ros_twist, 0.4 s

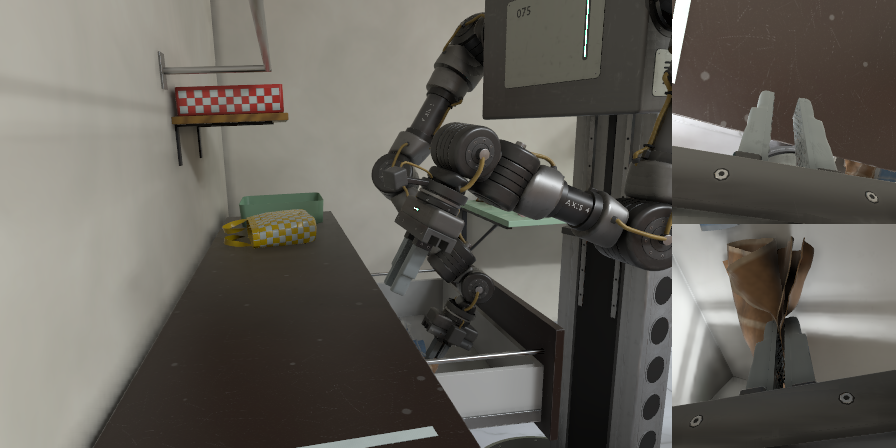R 304 -137 627, 47 -16 -87, -82 27 -50, 4. L 547 114 940, 45 -15 -88, -24 -97 4, 18. Base. Camera 896 662 1162, -42 -89 -20, -90 43 -4

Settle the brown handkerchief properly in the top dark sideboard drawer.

right_twist: {linear: {x: -0.047, y: 0.014, z: -0.028}, angular: {x: 0.11, y: 0.32, z: 0.00}}
right_gripper: {position: 0.004}
left_twist: {linear: {x: 0.000, y: 0.000, z: 0.000}, angular: {x: 0.00, y: 0.00, z: 0.00}}
left_gripper: {position: 0.018}
cmd_vel: {linear: {x: 0.000, y: 0.000}, angular: {z: 0.000}}
